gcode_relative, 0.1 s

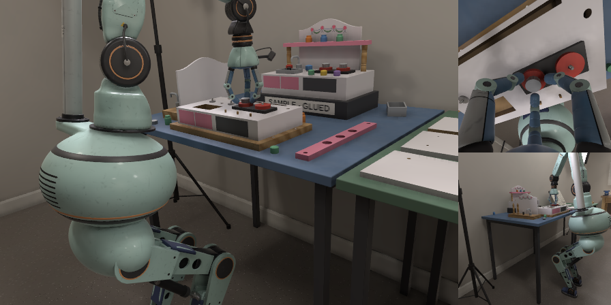R 275 -119 868, 0 0 -100, -83 -55 0, 39, tips 0 -28 146, 23 14 146, -24 14 146. Base. Camera -485 -850 1060, 64 69 -32, 72 -70 -7

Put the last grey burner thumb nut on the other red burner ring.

G91 G1 X-0.6 Y1.0 Z8.0 A0.0 B0.0 C0.5 S38.6
